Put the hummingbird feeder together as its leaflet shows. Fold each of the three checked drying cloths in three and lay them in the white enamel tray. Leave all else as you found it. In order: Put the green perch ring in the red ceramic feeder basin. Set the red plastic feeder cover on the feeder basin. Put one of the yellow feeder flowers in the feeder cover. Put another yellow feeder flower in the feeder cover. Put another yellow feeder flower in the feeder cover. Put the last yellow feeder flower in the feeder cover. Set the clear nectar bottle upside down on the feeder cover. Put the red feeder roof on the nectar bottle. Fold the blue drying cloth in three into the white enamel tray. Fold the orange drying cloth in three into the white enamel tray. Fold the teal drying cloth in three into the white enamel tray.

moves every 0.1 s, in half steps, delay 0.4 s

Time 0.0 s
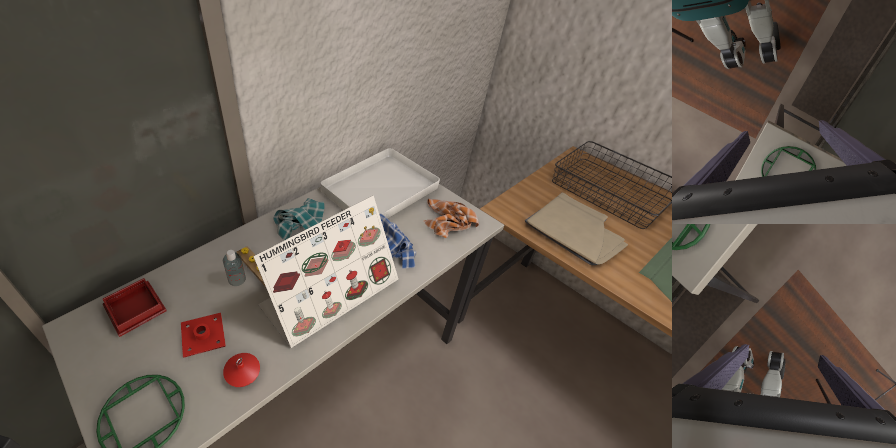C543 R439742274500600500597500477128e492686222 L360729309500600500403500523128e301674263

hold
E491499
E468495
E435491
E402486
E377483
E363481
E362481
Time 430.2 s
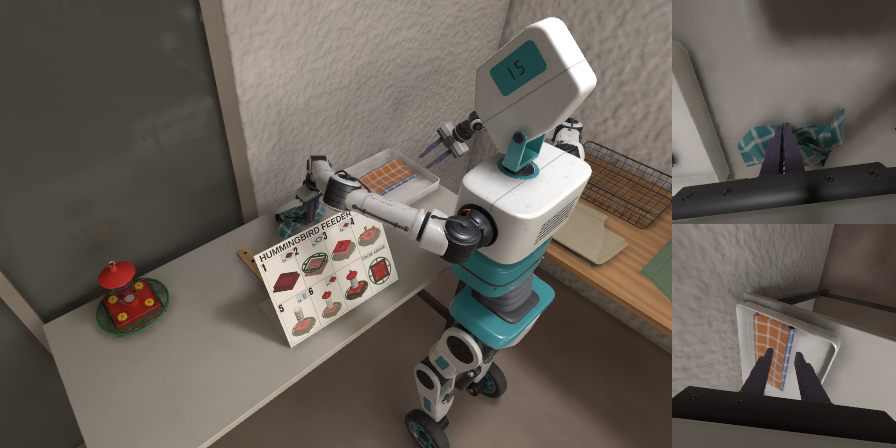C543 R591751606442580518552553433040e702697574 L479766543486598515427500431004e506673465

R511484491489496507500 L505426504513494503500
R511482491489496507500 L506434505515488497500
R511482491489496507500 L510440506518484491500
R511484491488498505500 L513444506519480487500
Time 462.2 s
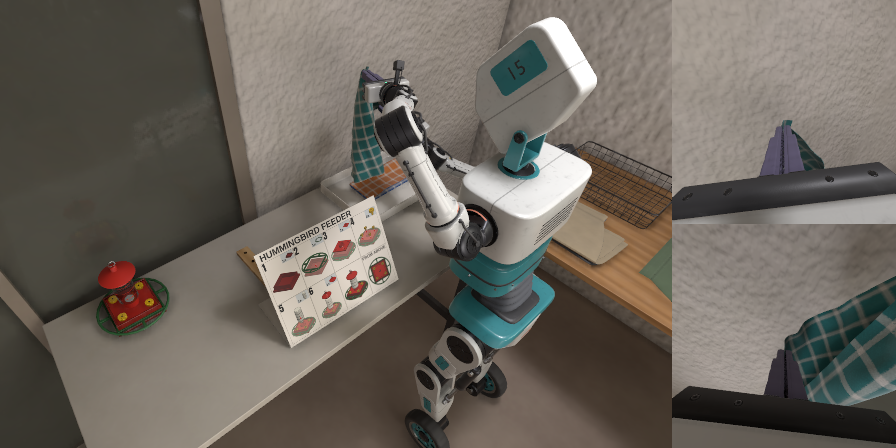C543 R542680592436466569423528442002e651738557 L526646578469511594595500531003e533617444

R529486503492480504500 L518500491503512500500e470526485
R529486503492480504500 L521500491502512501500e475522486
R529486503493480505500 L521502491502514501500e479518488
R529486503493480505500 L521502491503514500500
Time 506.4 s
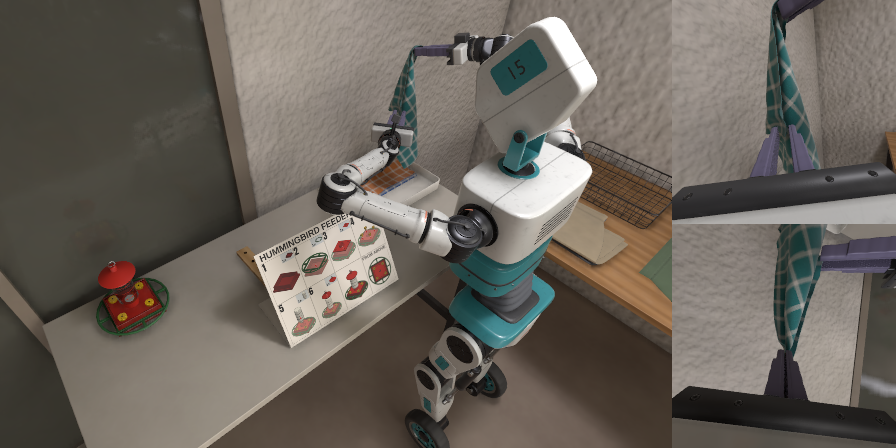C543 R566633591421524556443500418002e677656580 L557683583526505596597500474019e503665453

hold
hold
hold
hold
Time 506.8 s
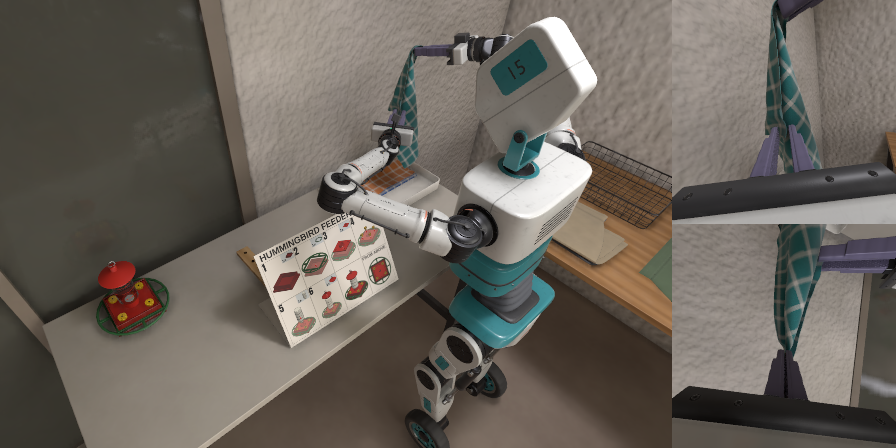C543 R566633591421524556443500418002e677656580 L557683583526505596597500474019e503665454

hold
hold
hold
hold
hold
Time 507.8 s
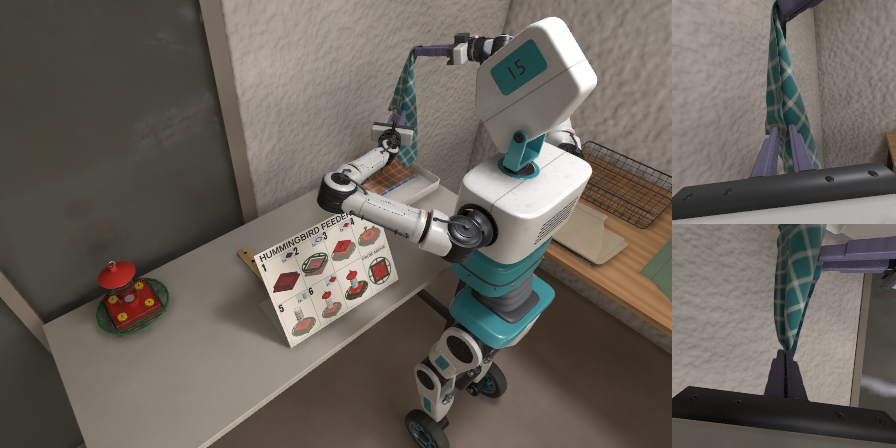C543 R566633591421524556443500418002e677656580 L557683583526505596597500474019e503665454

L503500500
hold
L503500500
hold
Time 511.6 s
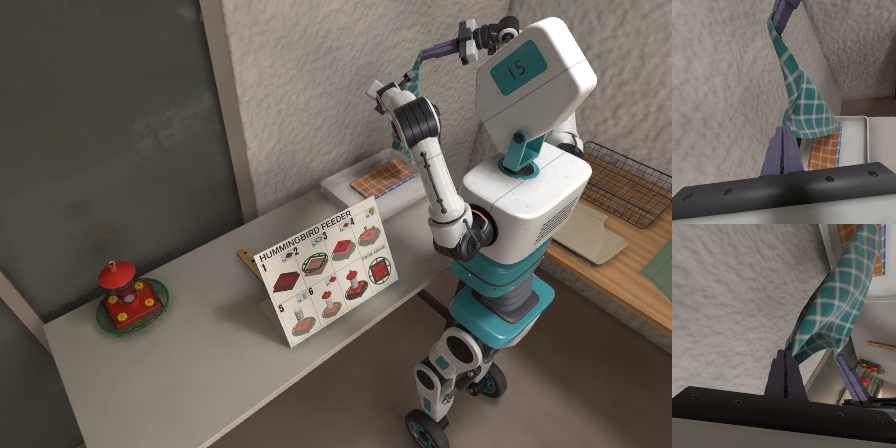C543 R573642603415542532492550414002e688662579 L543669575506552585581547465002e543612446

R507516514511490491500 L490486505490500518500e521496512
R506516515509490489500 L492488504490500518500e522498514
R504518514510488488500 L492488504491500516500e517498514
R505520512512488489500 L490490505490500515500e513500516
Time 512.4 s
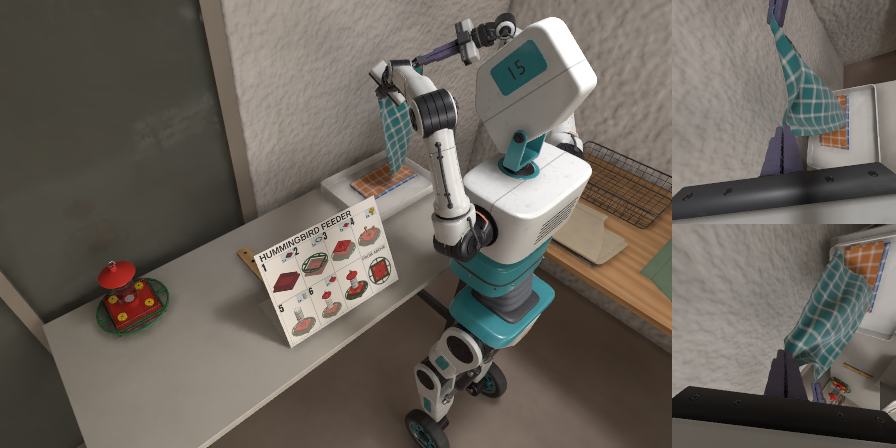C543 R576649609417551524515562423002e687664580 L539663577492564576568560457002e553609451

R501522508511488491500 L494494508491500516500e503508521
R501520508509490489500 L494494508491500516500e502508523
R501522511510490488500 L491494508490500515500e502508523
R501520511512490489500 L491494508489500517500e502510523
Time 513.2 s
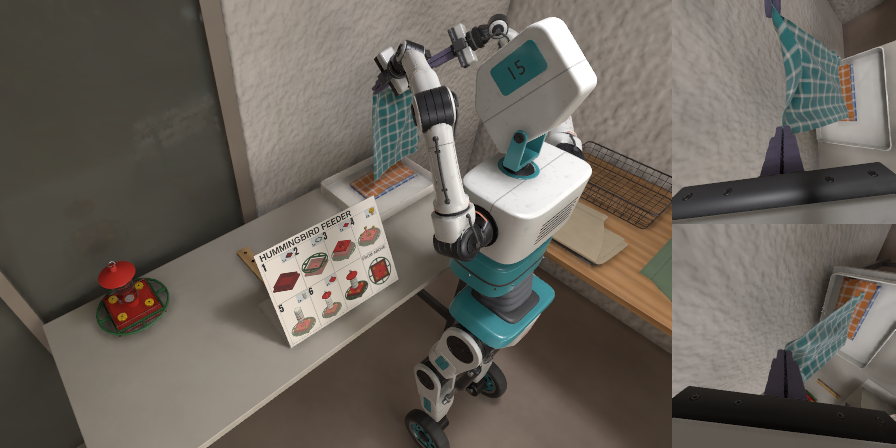C543 R577659614423560520538569438002e684665581 L535660580474571566552567448002e555612459

R500504503503498497500
hold
R500500500
hold
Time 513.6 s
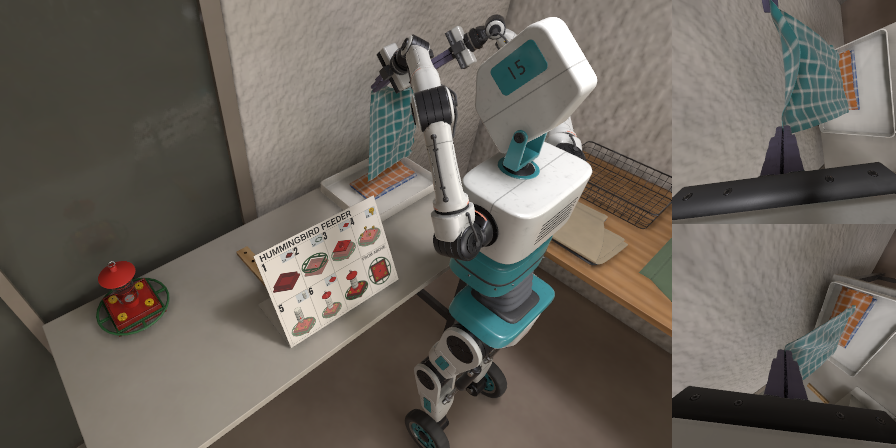C543 R577662616425563519544569443002e683665581 L534659581468572562546569444002e555614463

hold
hold
hold
hold
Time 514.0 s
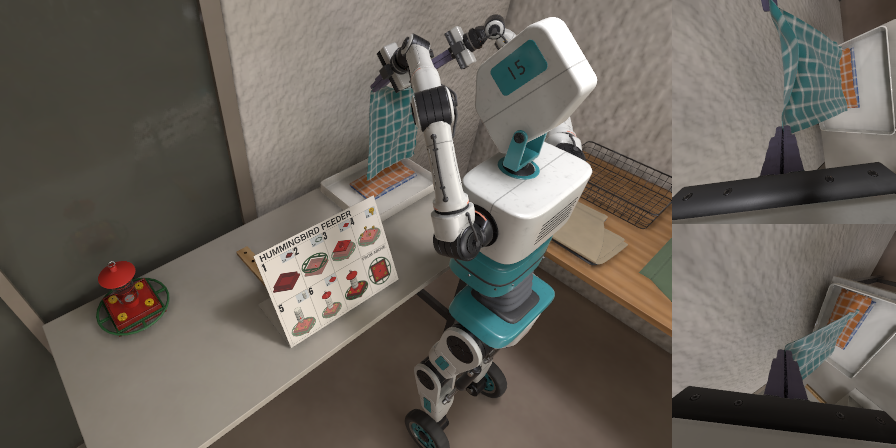C543 R577662616425564519545569444002e683665581 L534659581468572562546569444002e555614464

hold
hold
R500500500500498500500
hold
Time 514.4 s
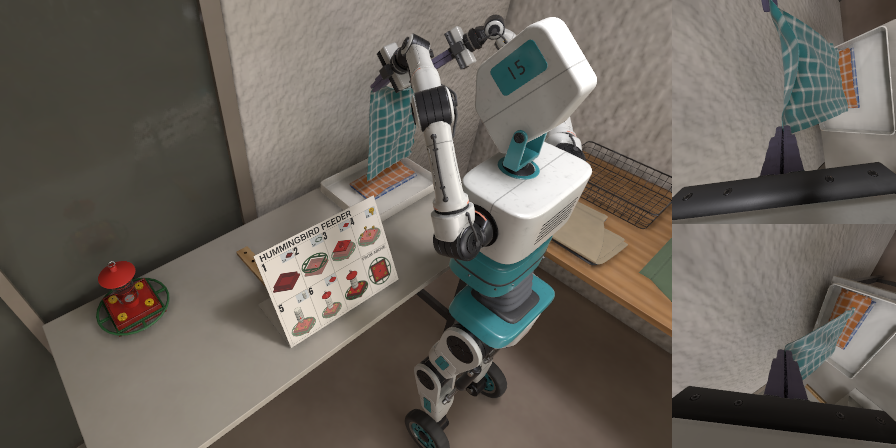C543 R577662616425564519545569444002e683665581 L534659581468572562546569444002e555614464

hold
hold
hold
hold
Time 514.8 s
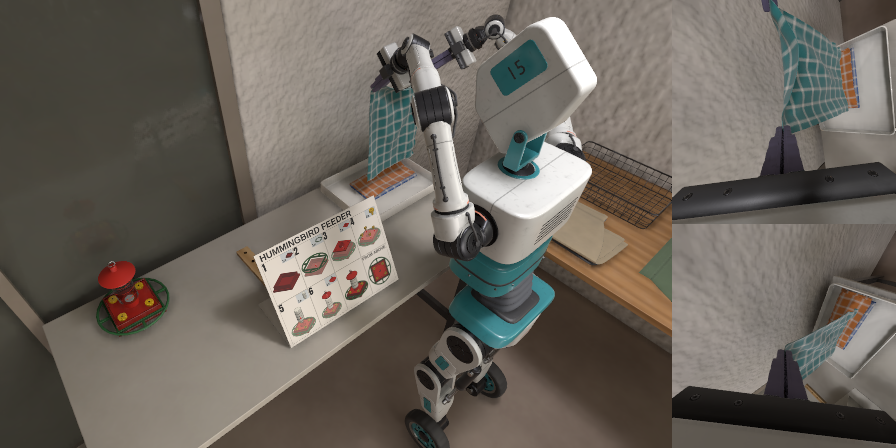C543 R577662616425564518546569444002e683665581 L534659581468572562546569444002e555614464

hold
hold
hold
hold
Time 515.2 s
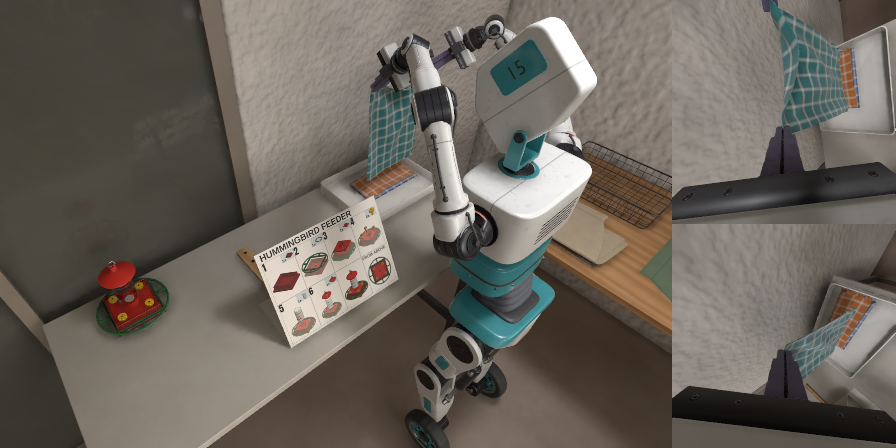C543 R577662616425564518546569444002e683665581 L534659581468572562546569444002e555614464

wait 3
R499500502 L497500503
R496502505502500501500 L495502506e488506505
R494506510 L494504510502500501500e484510507
R493508515500498503500 L490506512e485512508
R491508516502498504500 L488506514502500501500e487512512
R490510518502498504500 L489506517500500503500e487512515
R490512518502498504500 L489506517e489514517
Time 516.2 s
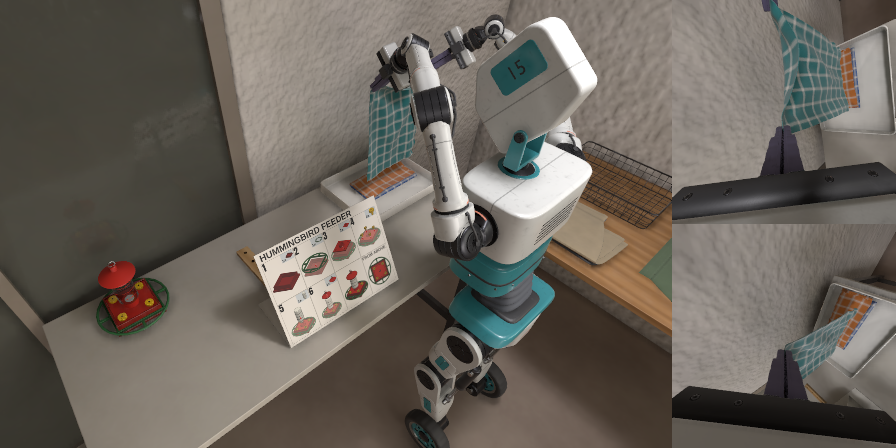C543 R577662616425563518545570445002e683665581 L534659581468572562546569444002e554614465

R489510519502498504500 L487508518502500501500e490514515
R489510519 L487508518503500503500e490514515
R489510519502500504500 L486508517e489514517
R490510518503498505500 L486508517e490516518
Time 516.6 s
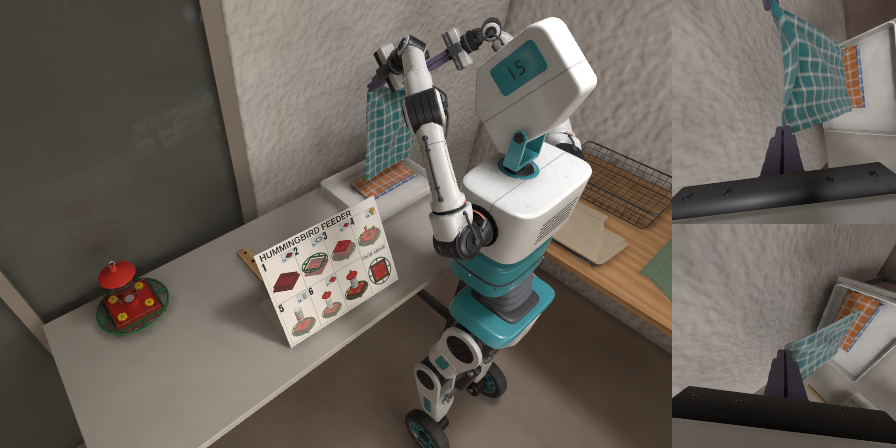C543 R575664620423562518544571446002e682667582 L531661584467571562545570444002e551617467

R489508519 L487506518502498501500e490516518
R489510519503498503500 L487506518e490516518
R487510518503498503500 L486508517502500504500e491516516
R487508518502500504500 L486508517e491518516
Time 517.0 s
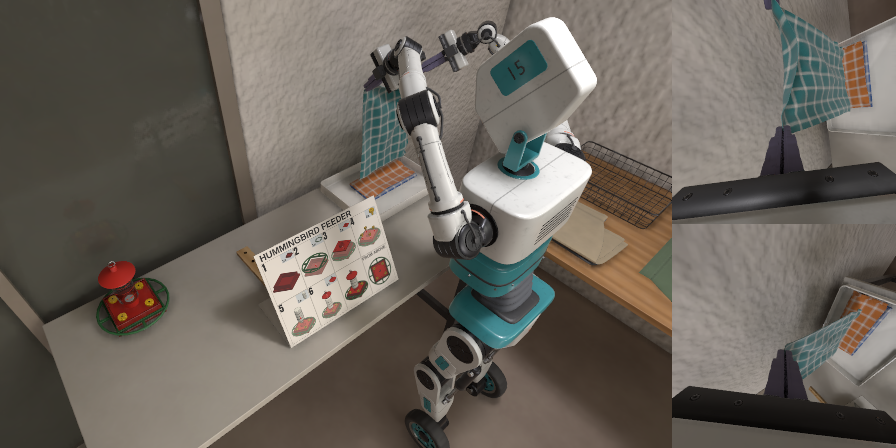C543 R572667624421559518543573447002e680669582 L528663588466570563544571445002e549620471

R487508518 L487506518e493518518
R487510518503498503500 L486508517502498501500e496516517
R487510518503498503500 L486508517
R487508518502500504500 L487508518502500501500
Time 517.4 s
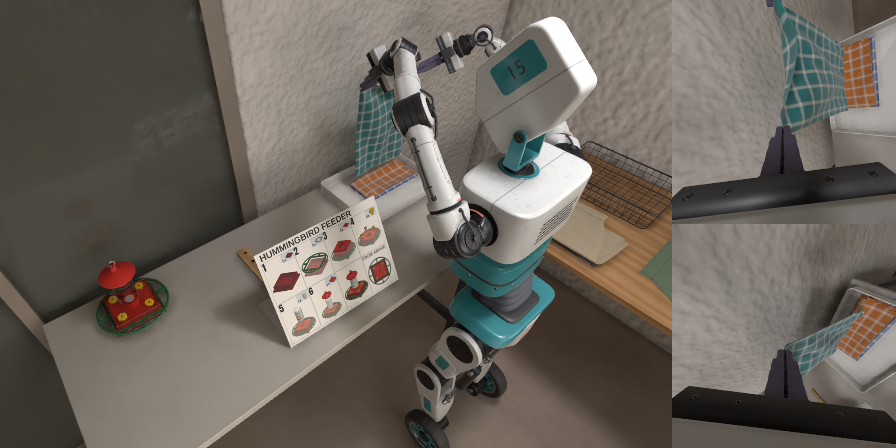C543 R570669628420557517542575449002e679670583 L526664592464569563544572446002e547624475

R487508518502500504500 L487508518500500503500
R486508520503498503500 L484506518502500504500
R487508518503498503500 L484508518
R487508518 L487508518e494522519
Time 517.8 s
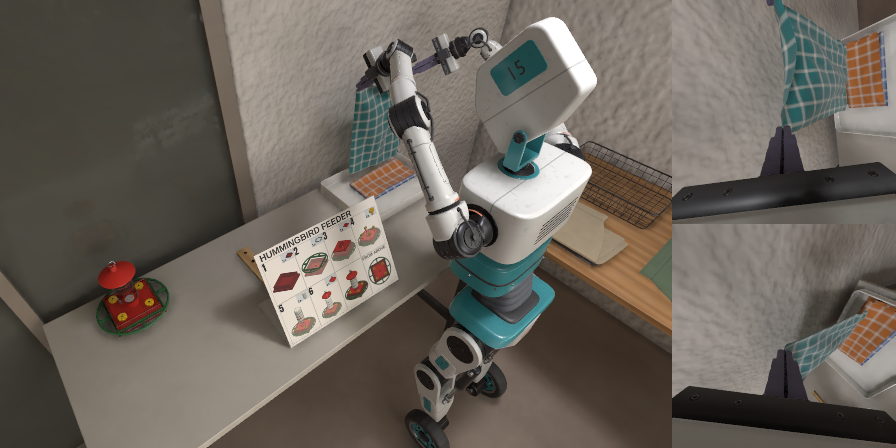C543 R567671632418555517541576450002e676671583 L523666596463568563544573447002e546628478

R487510518503500503500 L487508518502498501500e494524519
R487512518502498504500 L484510515
R489512517 L487512515
R488510514 L490512515499500502500
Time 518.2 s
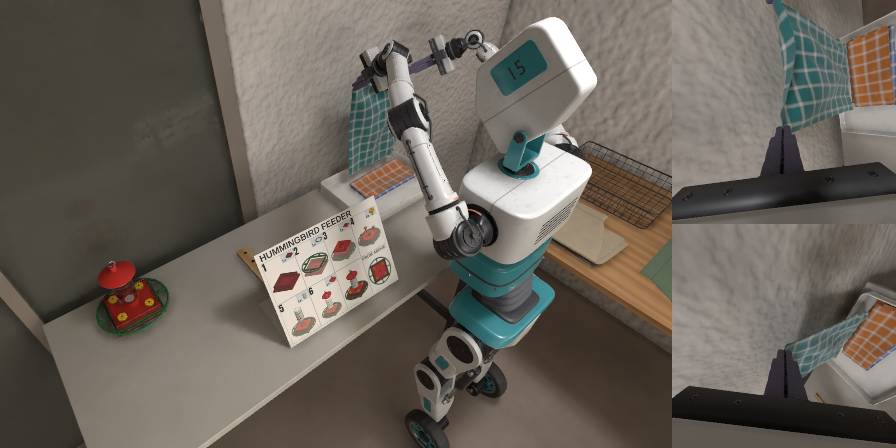C543 R564673636417553517540578452002e673672584 L519668600462567564542574447002e546632482

R489508509502500501500 L492510512499498502500
R494506508 L494506508
R496504507 L495504506
R497502503
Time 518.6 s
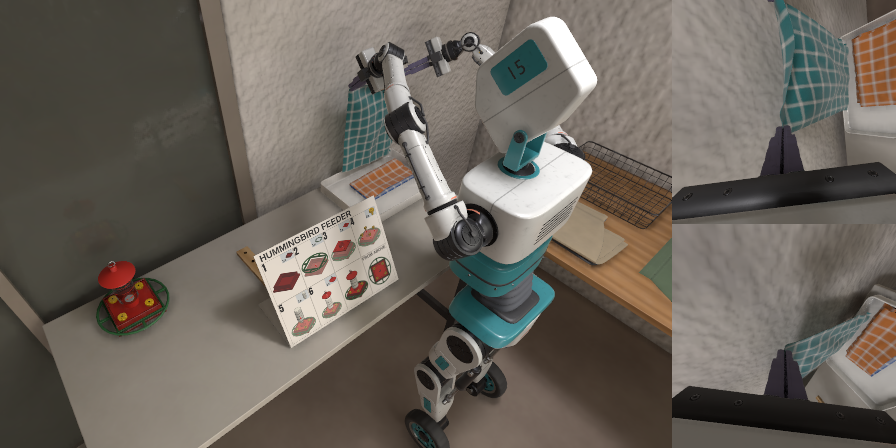C543 R562675640416551517538579453002e669674584 L517670603461567564543574448002e545637486

hold
hold
R500500500502498501500
R500500500
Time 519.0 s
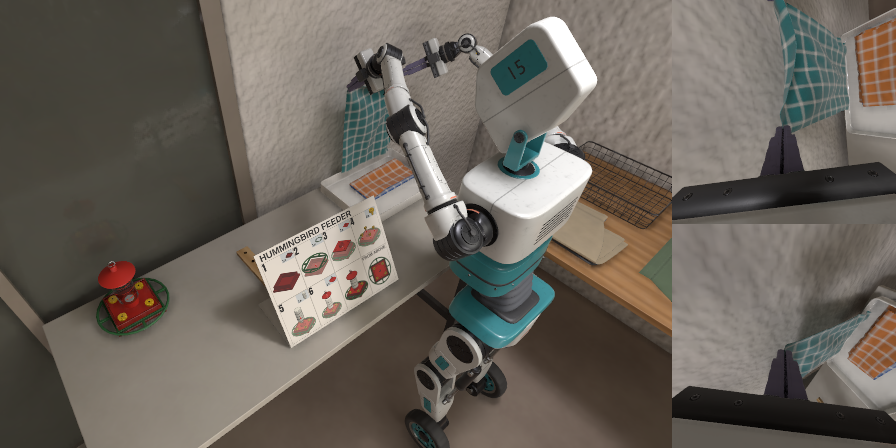C543 R560676642415550517538580453002e667674584 L515671606460567563543574448002e547640489

hold
hold
hold
hold
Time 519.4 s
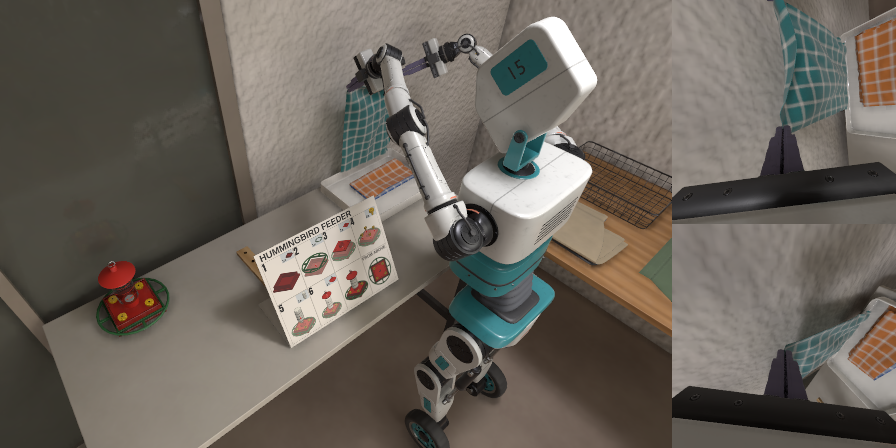C543 R560677642415550517538580454002e667674584 L515672606460567563543574448002e547640489

hold
hold
hold
hold
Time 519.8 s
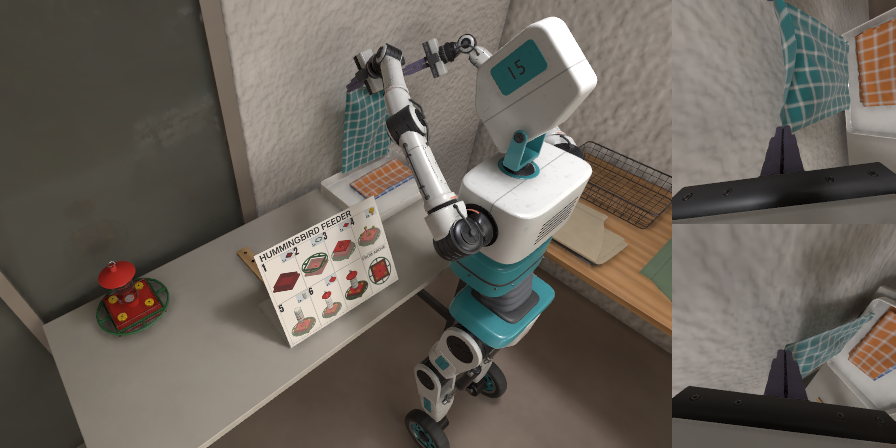C543 R560677642415550516538580454002e667674584 L515672606460567563543574448002e547640489

hold
hold
hold
hold
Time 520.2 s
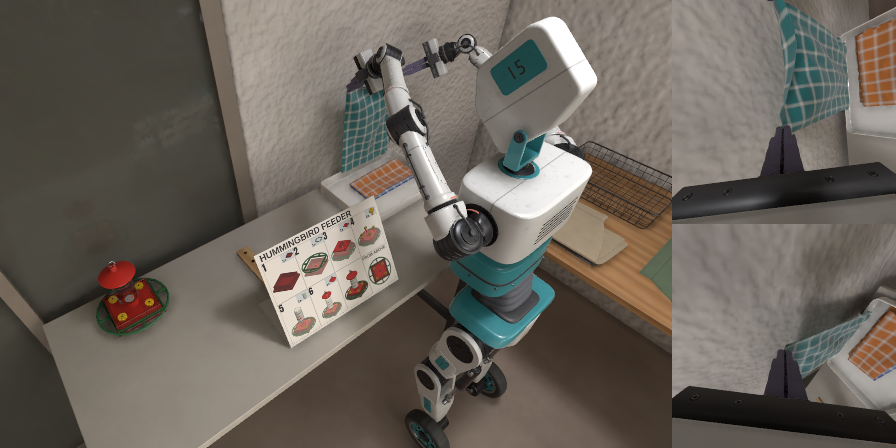C543 R560677642415550516538580454002e667674584 L515672606460567563543574448002e547640489

hold
hold
hold
hold
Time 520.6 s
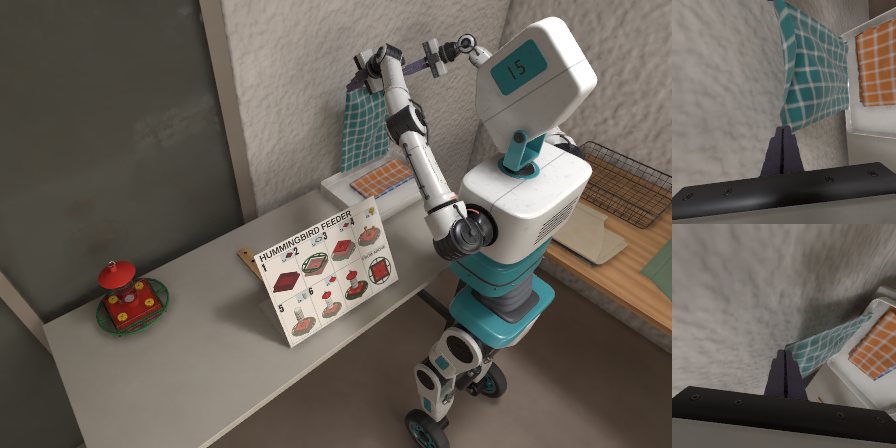C543 R560677642415550516538580454002e667674584 L515672606460567563543574448002e547640489

hold
R502504501 L500502500
R503508500498500499500 L502506501
R504512501 L503512500
R507514501498500499500 L504516498
R507518498498500499500 L505518497e488500495
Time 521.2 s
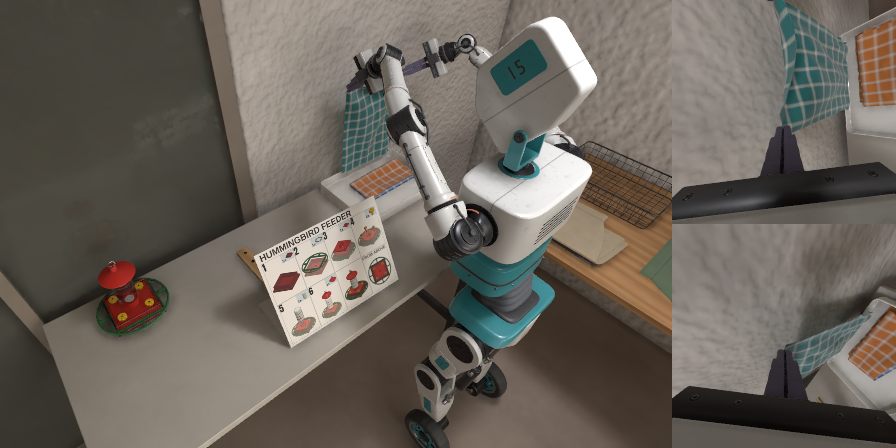C543 R560677642415550516538580454002e667674584 L515672606460567563543574448002e547640489

R510518495497500497500 L508520494e485500496
R511520491495500496500 L511520491498500499500
R512518486495500496500 L512516486497500497500
R513512485494500495500 L514512483495500496500
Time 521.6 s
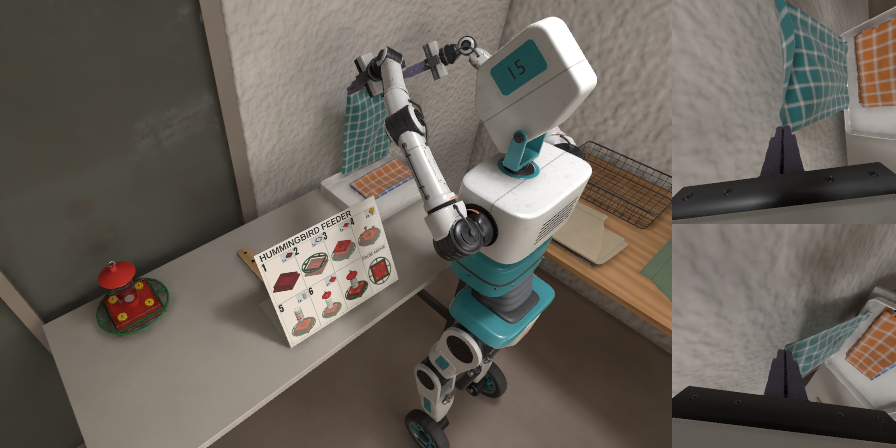C543 R561680642415551516539579453002e668675584 L516674605460567563542574448002e546640489

R514508483492500494500 L514508480495500496500
R514504480492498494500 L514506480495500496500
R517504480492500494500 L516506482494500498500
R517506480492500494500 L516506482494500498500
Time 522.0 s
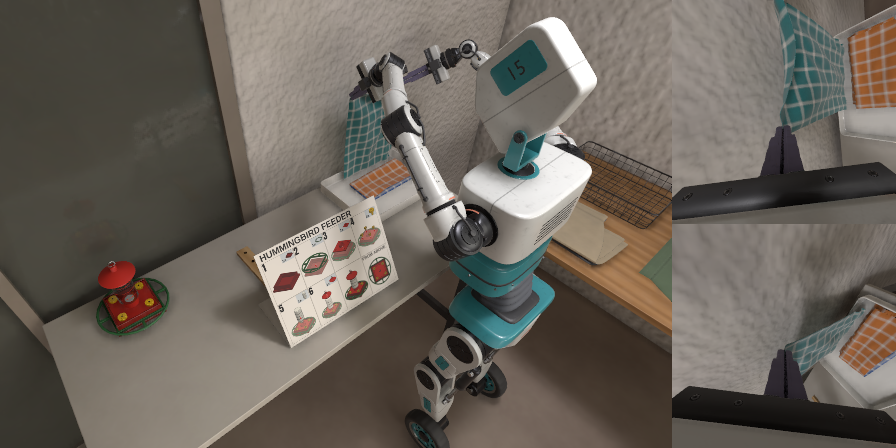C543 R563684640417554514541576450002e671677584 L518679603461568562543573447002e543639487

R516506482492500494500 L516506482495500496500
R516506482491498492500 L514506480495500496500
R513508482491498492500 L516510482495500496500
R513510482491500492500 L514512483494500495500
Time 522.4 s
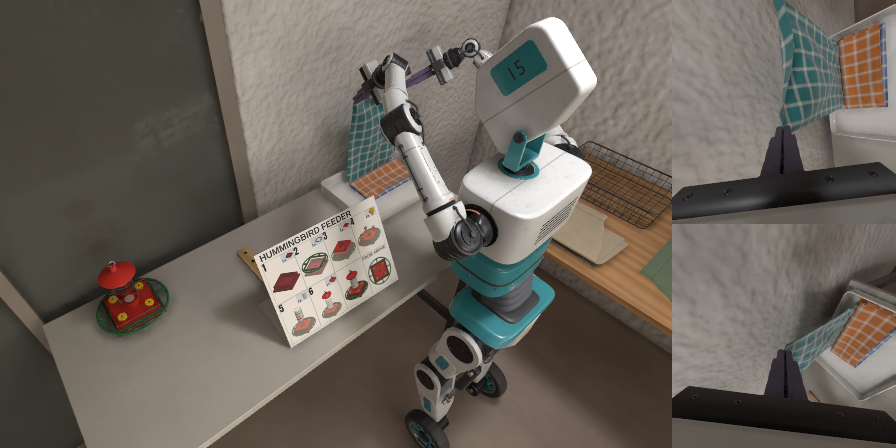C543 R566685636419558511544571446002e673676584 L521680599463572559545570444002e542636484

R514512483491500492500 L514510483493500496500
R514512483489500491500 L514510483494500498500
R514512483489500491500 L514512483494500498500
R514510483489500491500 L513512482495500496500
